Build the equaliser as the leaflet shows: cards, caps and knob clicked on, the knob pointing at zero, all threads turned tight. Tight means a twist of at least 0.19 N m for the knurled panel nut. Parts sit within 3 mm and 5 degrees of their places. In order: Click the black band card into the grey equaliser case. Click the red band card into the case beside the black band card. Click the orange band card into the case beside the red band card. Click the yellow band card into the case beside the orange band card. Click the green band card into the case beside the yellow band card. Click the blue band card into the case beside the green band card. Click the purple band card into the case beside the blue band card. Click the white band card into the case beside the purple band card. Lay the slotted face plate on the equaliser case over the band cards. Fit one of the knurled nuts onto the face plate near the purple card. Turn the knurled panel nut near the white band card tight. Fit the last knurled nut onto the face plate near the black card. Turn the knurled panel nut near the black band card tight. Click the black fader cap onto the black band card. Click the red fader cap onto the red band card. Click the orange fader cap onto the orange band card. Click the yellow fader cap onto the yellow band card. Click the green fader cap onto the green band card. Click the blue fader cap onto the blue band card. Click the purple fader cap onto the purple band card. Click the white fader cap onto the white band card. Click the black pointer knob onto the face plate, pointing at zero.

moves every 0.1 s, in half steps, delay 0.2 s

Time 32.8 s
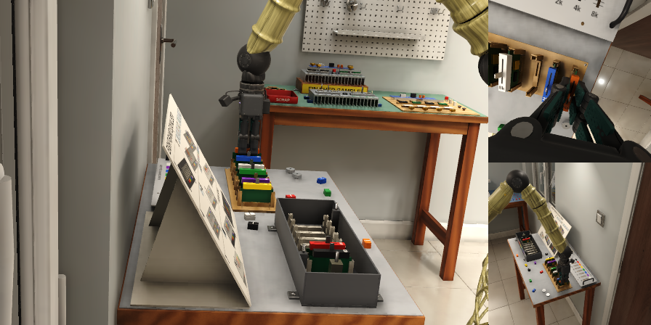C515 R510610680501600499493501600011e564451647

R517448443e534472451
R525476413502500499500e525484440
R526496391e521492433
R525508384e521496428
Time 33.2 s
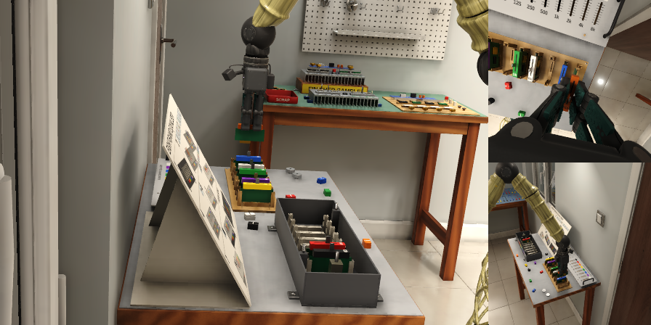C515 R511594674499600500493500600011e575441636

R526510382e526496428
R530504380e530494428
R533500378e535496428
R533500378e537498428
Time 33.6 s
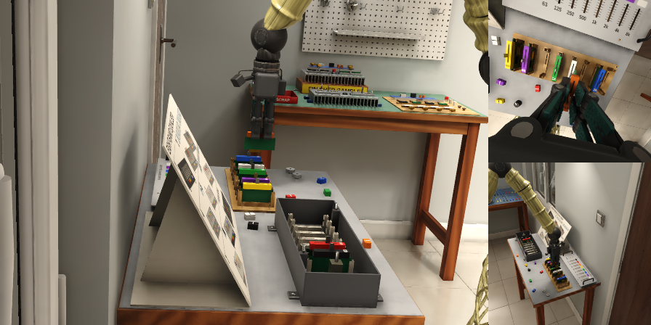C515 R517594649500600501493499600011e581439619

R530502380e538502427
R528504381e539504428
R530504380e543506427
R530502380e544508429
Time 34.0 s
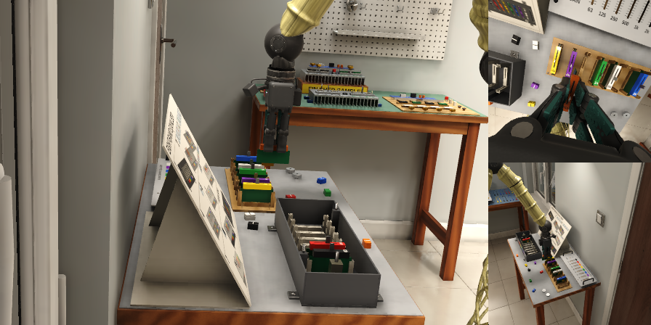C515 R524595622500600501493499600011e590439602

R530502380e546512430
R528504381e549514430
R527504379e550516432
R529502378e551518434
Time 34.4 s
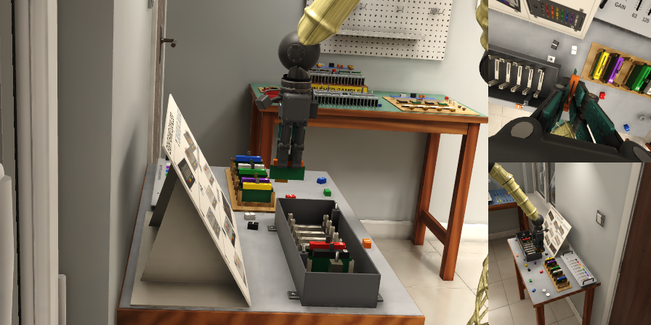C515 R531596596500600501493499600011e600441584

R529502378e553520435
R528504381e552524438
R527504383e552526442
R526502391e549526448
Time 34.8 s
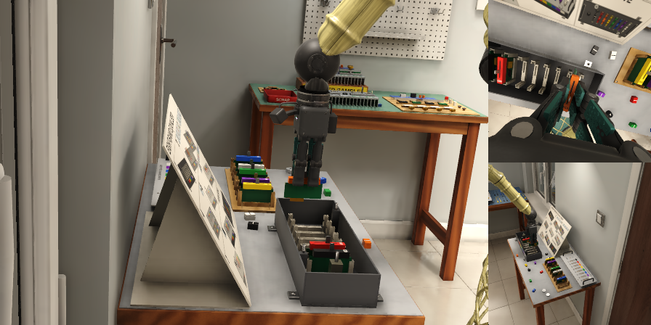C515 R537597569500600501493499600011e612446568

R523502403e539524457
R515510433e521520470
R507516463
R502512486
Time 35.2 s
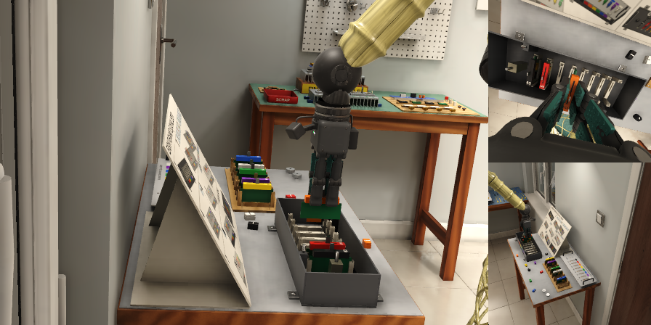C515 R543598545500600501493499600011e624452556

hold
hold
hold
hold
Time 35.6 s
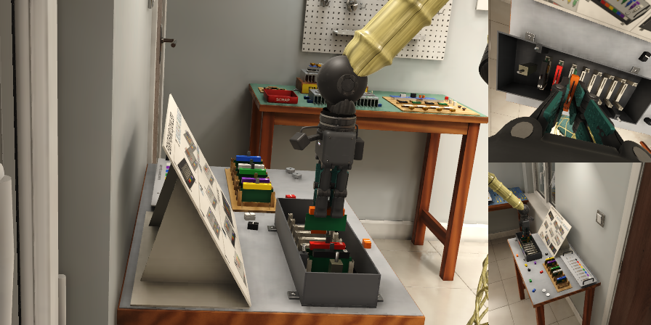C515 R545601540500600500492500600011e624454553

hold
hold
R501500502
hold
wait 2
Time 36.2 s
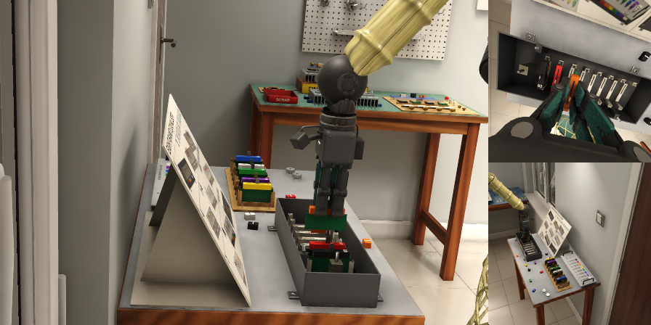C515 R545601540500600500492500600011e624454554

R501522502
R500544500
R497552499
R500548500
R503540501
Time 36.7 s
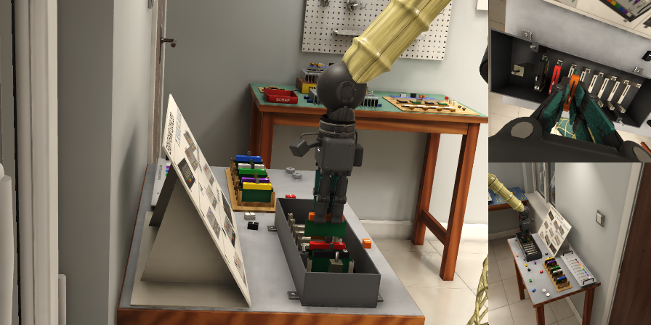C515 R544606540500600500493500600011e621457553

R501538502e481522491
R500534500e485520492
R501532502e485518492
R501528502e486516493
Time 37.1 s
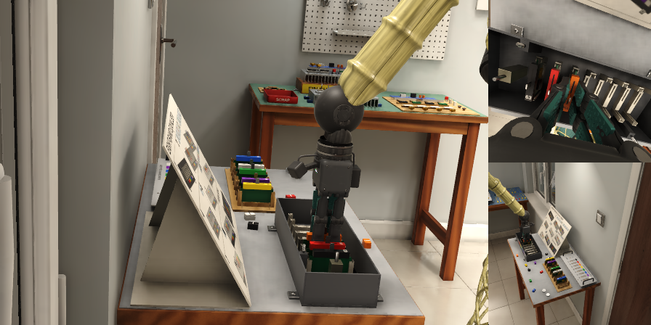C515 R545615540500600500492500600011e616461551

R501530502e490514494
hold
hold
R501518502
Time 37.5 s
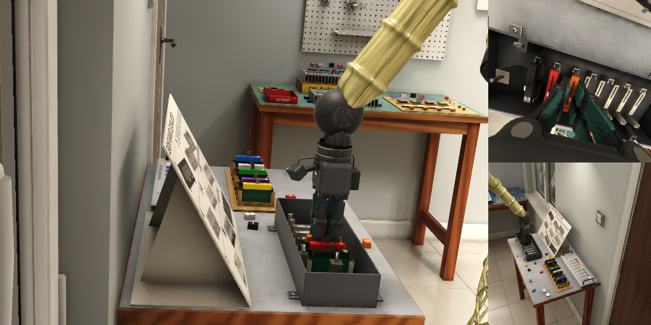C515 R545615540500600500492500600011e615462551

R501508502
R501500502500500500500
R501494502
hold
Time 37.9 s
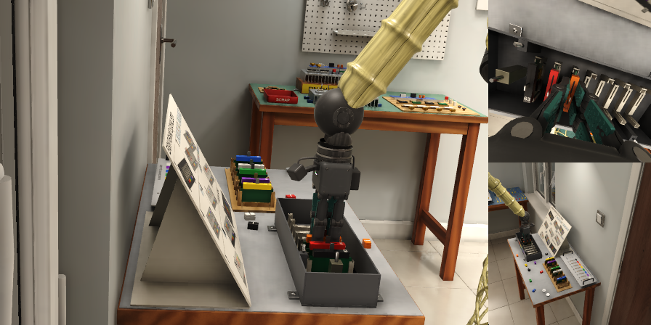C515 R545615540500600500492500600011e615461551

hold
R501494502502500499510
R501494502502500499509
hold
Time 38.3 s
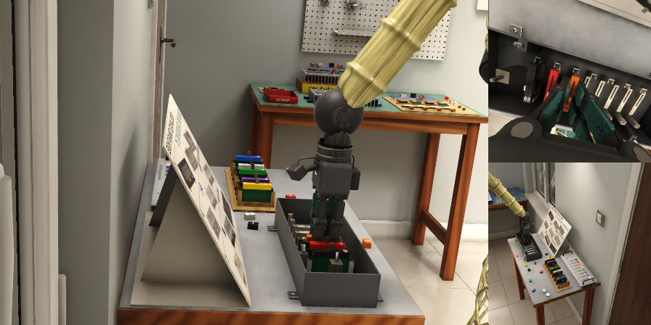C515 R545615540500600499492501600011e615461552

hold
hold
hold
hold
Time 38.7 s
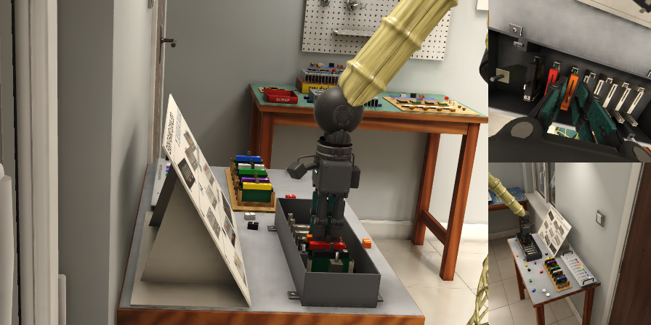C515 R545615541500600500492500600020e616461551

R502476499
R500452500
R496436511
R492436526500500500505e527466520
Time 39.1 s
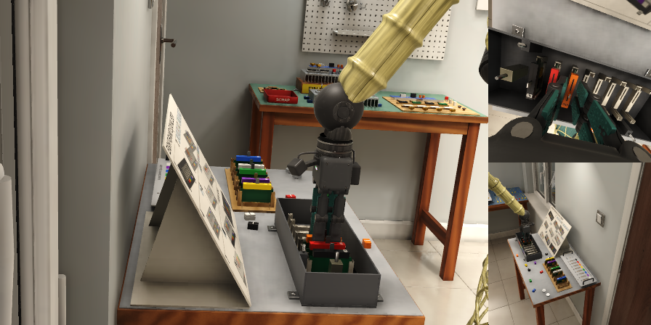C515 R544611540500600500492500600020e617460552

R478458552
R468484577
R460500598500500500500
R458504608
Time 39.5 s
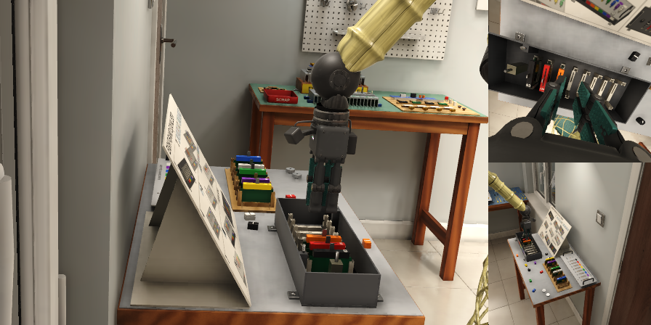C515 R541600549500600500492500600025e620453557

R458504608e437488554
R459504610e437492554
R456506609e437492558
R456506609
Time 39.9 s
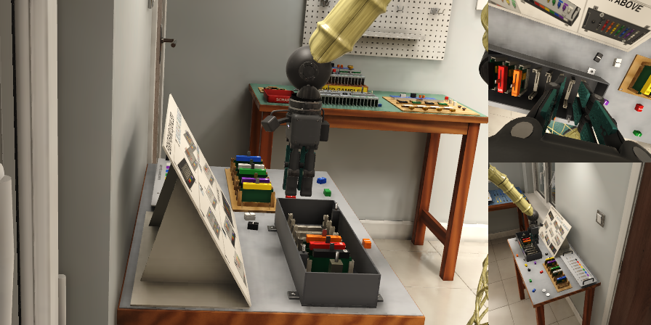C515 R532601572500600499492501600025e606448569

R457506611
R458504608
R462502598
R468504586
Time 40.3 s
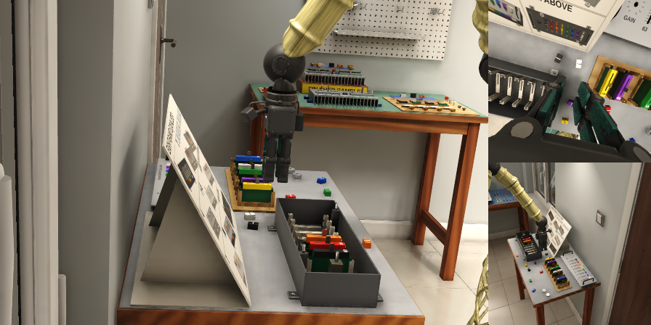C515 R522602597500600499492501600025e592447584

R476512558e469512528
R486518531
R496512511
hold
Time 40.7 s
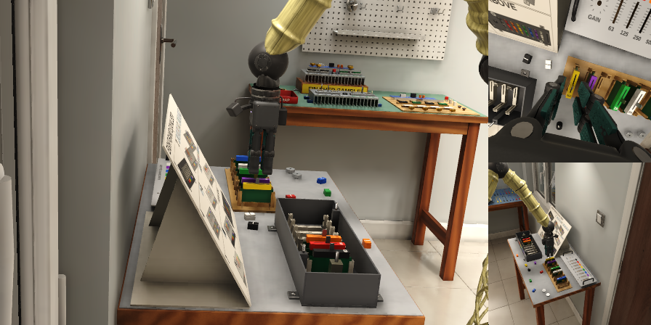C515 R515604613500600499492501600025e582447596

hold
hold
hold
hold
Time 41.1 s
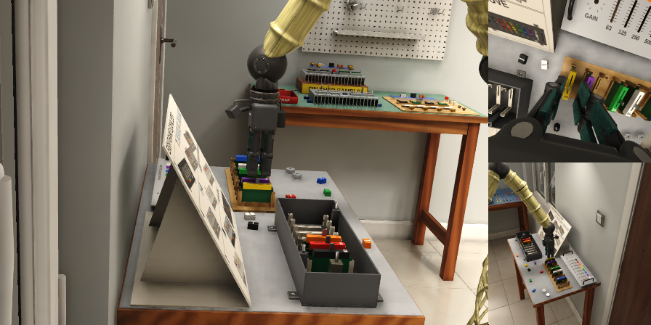C515 R515605614500600500492500600025e580449597

hold
hold
R501498497
hold
hold
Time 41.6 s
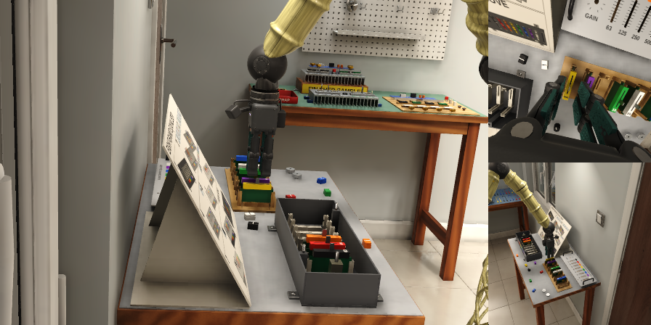C515 R515605614500600500492500600025e580449597

hold
R500522500
R500544500
R500548500
R500540500
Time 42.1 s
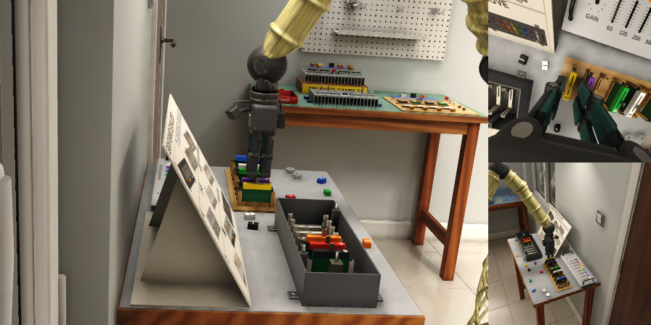C515 R515607613500600500492500600025e579450597

R503520501
hold
R502498499
R502500499500500500475
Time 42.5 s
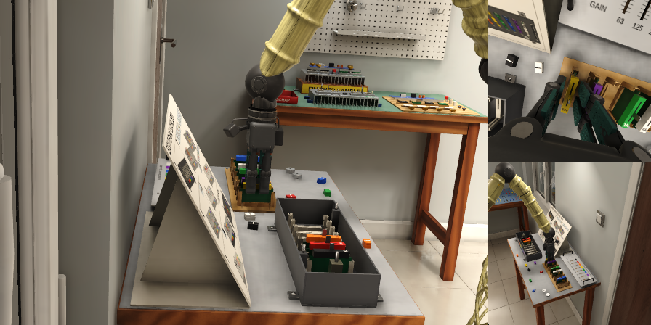C515 R514616614500600500492500600025e573454598

hold
hold
hold
hold
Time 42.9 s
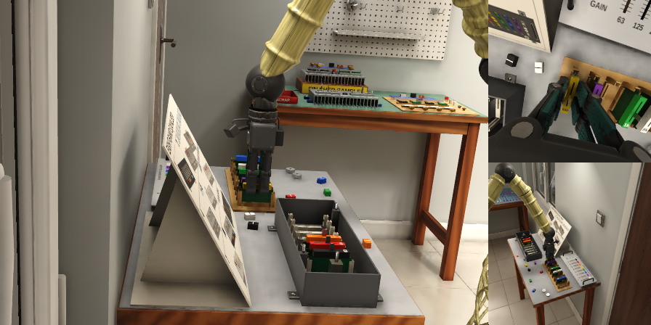C515 R515616614500600500492500600011e573454598

hold
R500476500
R502450499
R503424496
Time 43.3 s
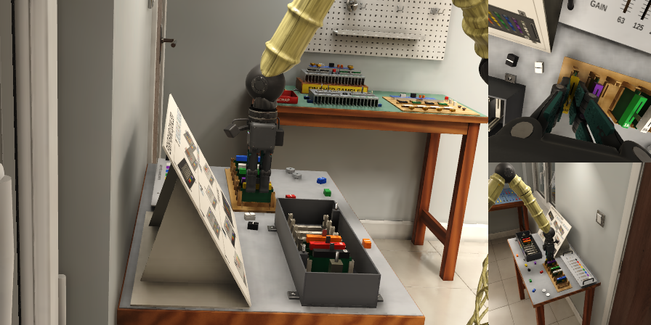C515 R515616614500600500492500600011e573454598

R505414491
R513432472e558470464
R523460450
R531484421
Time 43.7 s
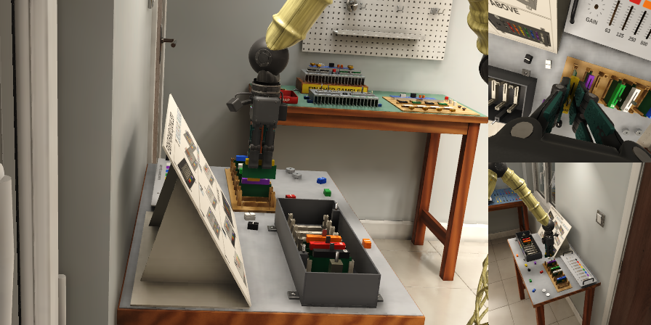C515 R515599612499600500492500600011e583446597

R543498403
R548504396
R549504393
R547504394e558510435
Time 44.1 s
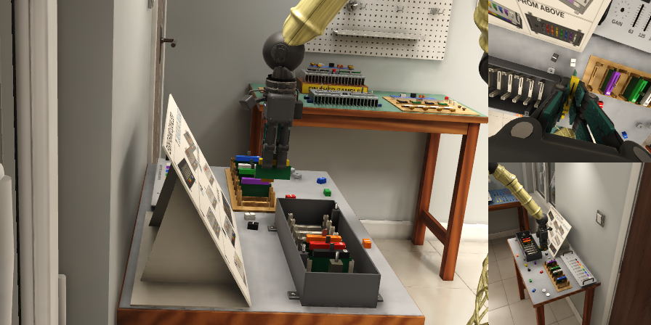C515 R523597594500600501492499600011e595444585

R547504394
R546502392
R545502395
R542502405
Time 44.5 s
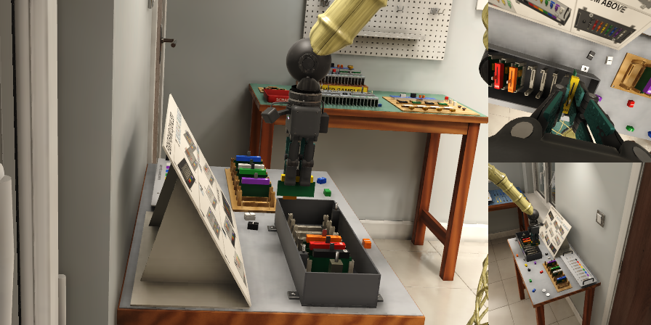C515 R534598570500600501492499600011e608446570

R536504417e547516458
R525512444
R512518470
R504512489
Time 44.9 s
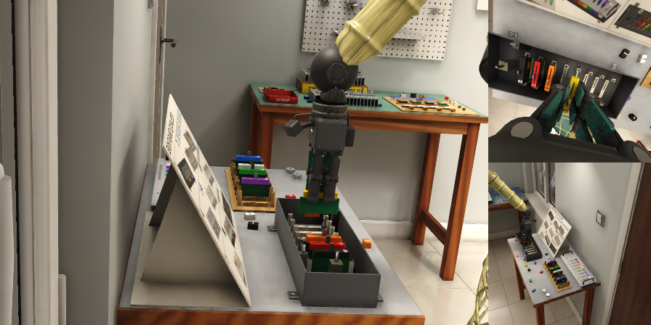C515 R543599551500600501492499600011e620450559

hold
hold
hold
R500500500
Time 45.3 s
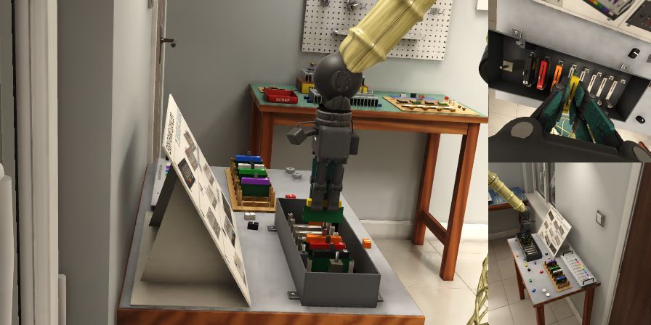C515 R544601548500600500492500600011e621452557

hold
R498500501
hold
R500500500
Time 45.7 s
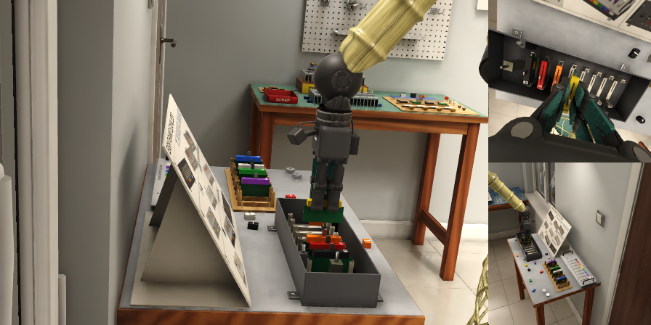C515 R544601548500600500492500600011e621452557

hold
hold
R502522499
R500544500
R498552501
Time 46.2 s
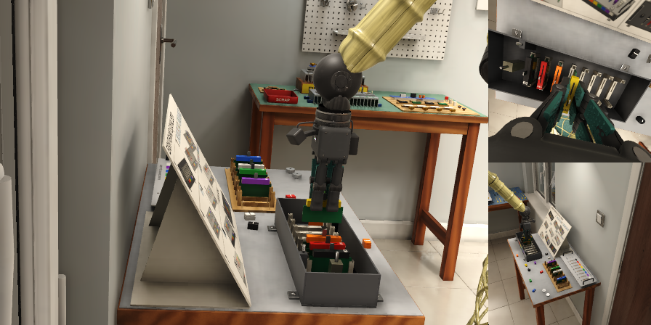C515 R544601548500600500492500600011e621452557

R500548500
R503542501
R503538501e482522491
R500532500e485520492
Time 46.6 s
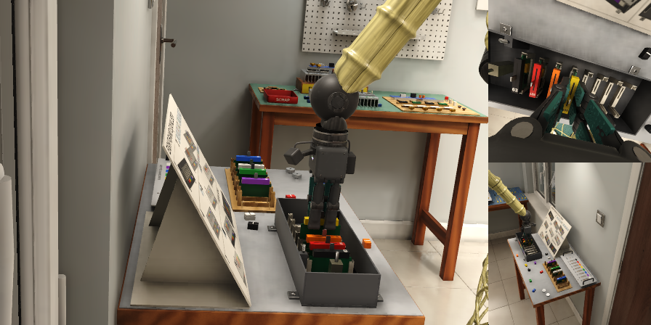C515 R544612548500600500492500600011e614457556

R503530501
R503526501
hold
hold
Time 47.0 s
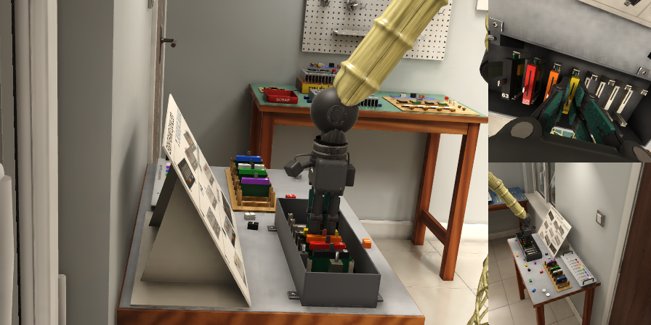C515 R544616548500600500492500600011e611460554

R503516501
R503508501
R503500501
R503496501
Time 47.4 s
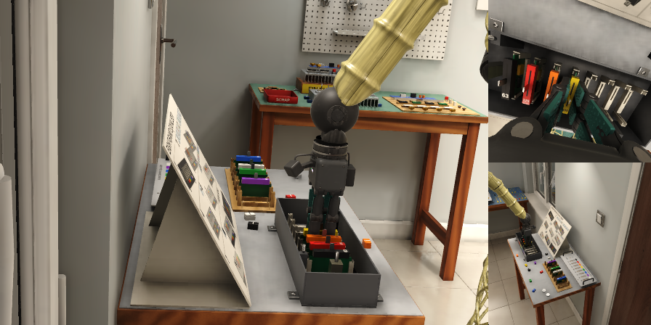C515 R544616548499600500492500600011e611460554

R503494501
hold
hold
R503494501500500500510
R503494501500500500509
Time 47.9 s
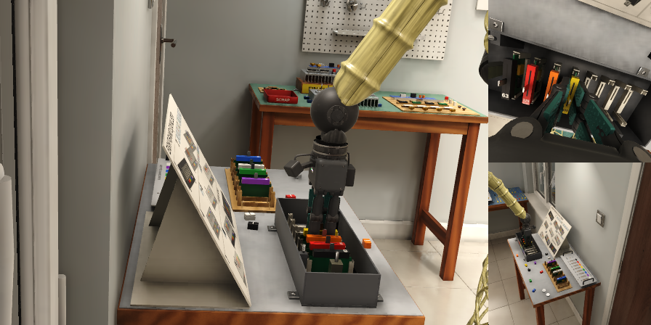C515 R543616548500600500492500600011e612459555

hold
hold
hold
hold
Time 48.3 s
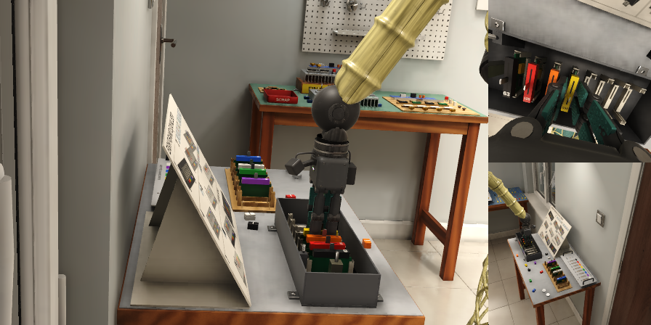C515 R544615548499600500492500600020e612459555

hold
hold
R500474500
R499448503
R498434514
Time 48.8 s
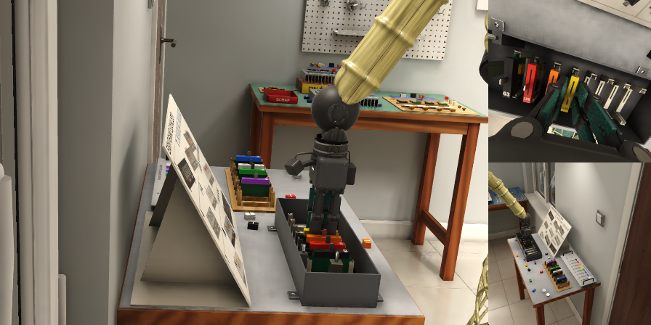C515 R544616548500600500492500600020e612459555

R492436530500500500505
R480460560e497472530
R469486590e464480541
R464500607e442482556
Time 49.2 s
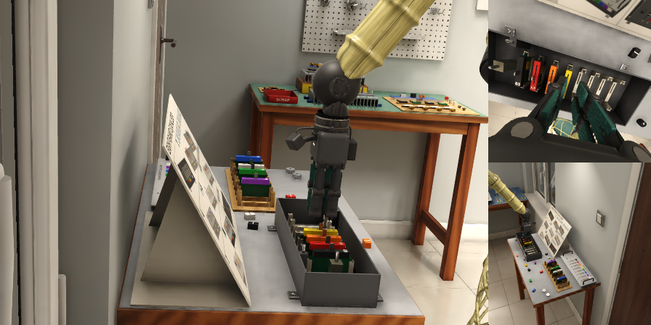C515 R543603552499600500492500600020e617451559

R461502615e433482565
R463502619502500499500
R463502619
R463504619
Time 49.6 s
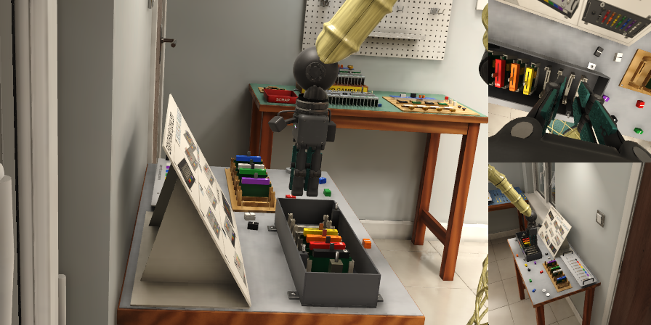C515 R535601574500600499492501600025e606447571

R462502617
R463502619
R463502619e447500571
R460502618e451504570
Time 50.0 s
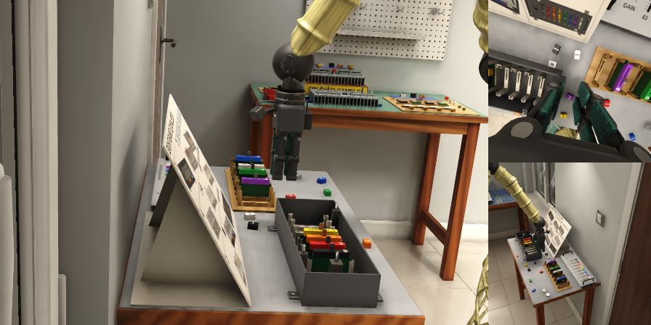C515 R526602600500600500492500600025e592444588

R461502615e454506570
R465502609e459508568
R470504596e466510558
R480510565
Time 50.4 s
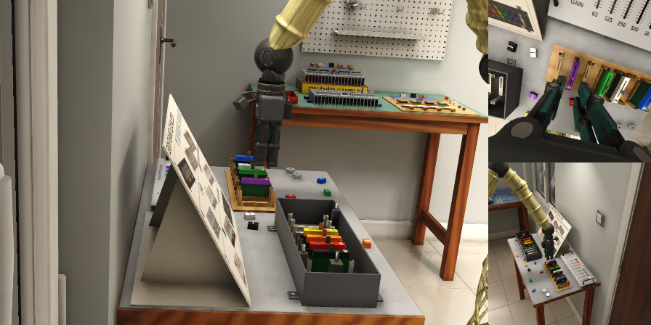C515 R518602626500600499492501600025e580444606

R489516534
R495510513
R499502503
hold
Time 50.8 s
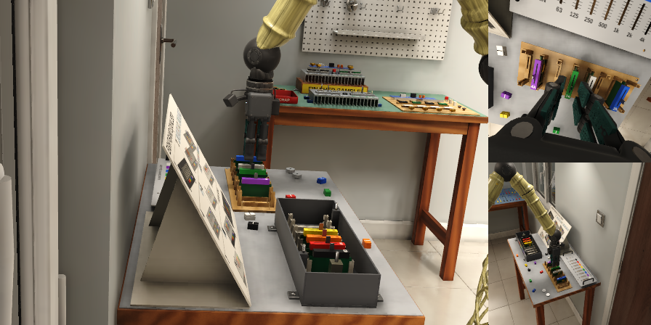C515 R513605642500600500492500600025e573447616

hold
hold
hold
hold
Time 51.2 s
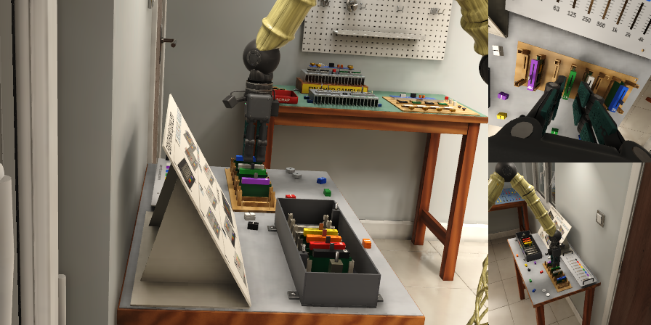C515 R513605642500600500492500600025e573447616

hold
R501496497
hold
R502498499
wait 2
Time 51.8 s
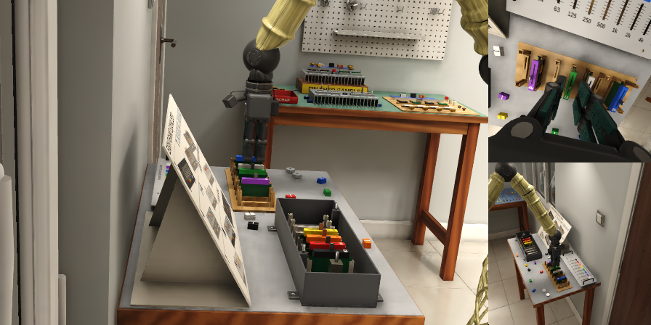C515 R512605642500600500492500600025e573447616

R500522500
R500542500
R500548500
R500540500
R502522499
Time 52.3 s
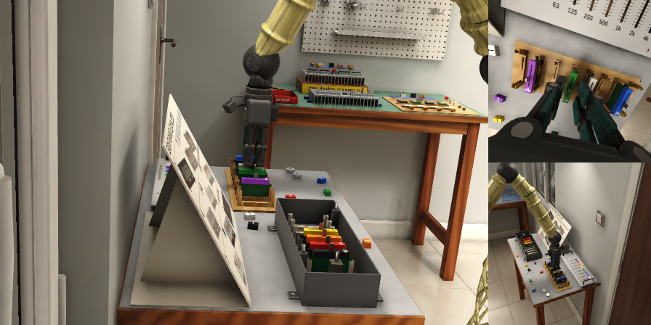C515 R513610642500600500492500600025e570450617

hold
hold
R502498499500500500475
hold
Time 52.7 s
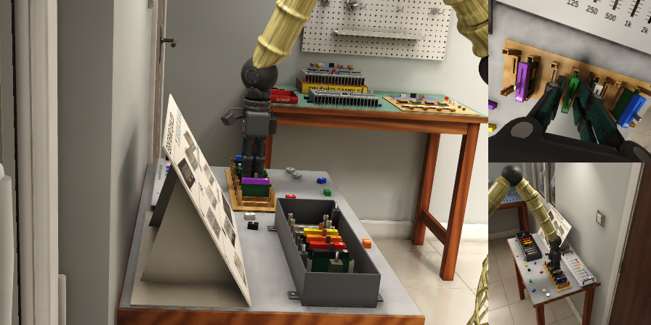C515 R512616642500600500492500600025e566453619

hold
hold
hold
hold
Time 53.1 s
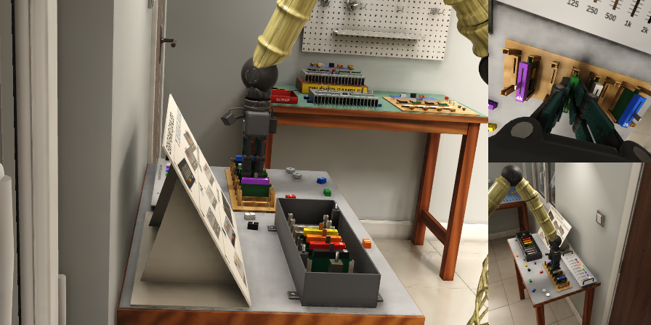C515 R512615642500600500492500600011e566453619

R502474499
R502448499
R503422496
R506412490e557454466
R514434465e553466453
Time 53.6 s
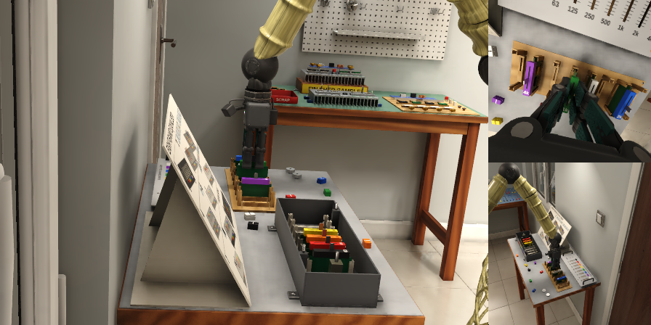C515 R512608642500600500492500600011e570450618

R523464436
R532488408
R537498392
R541502386
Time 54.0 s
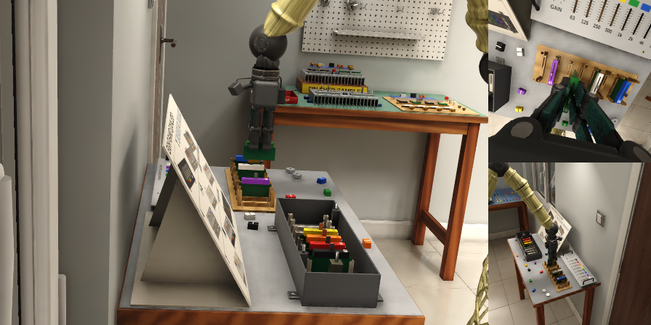C515 R516596632500600500492500600011e582442609

R542502383e547502427
R542502383e552504427
R540504384e554506431
R540504384e554510432
